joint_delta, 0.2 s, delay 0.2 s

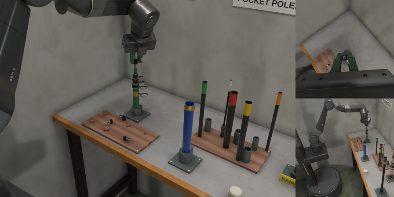R joints 8 41 57 28 68 113, 708 -50 251, 31 39 -87, 78 -62 0, 17. Torso joints 423. Camera -174 -658 691, 74 46 -49, 53 -85 0

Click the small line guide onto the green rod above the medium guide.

R500514522507468482484
